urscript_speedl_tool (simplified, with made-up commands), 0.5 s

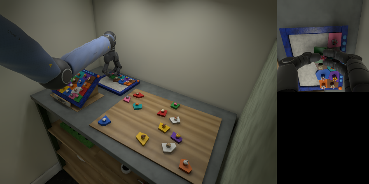R -175 521 1041, 1 100 0, 67 -1 74, 5, tips 0 -17 158, 15 9 160, -15 10 160. Base. Camera 563, 1 54 84, 100 -2 0

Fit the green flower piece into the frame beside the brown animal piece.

speedl(in_tool([0.000, 0.002, 0.019, 0.00, 0.00, 0.00]), a=5)
rq_move(255)
set_thumb([0.000, 0.002, 0.001])
set_index([0.000, 0.000, 0.000])
set_middle([0.000, 0.000, 0.000])
set_base([0.000, 0.000, 0.000])
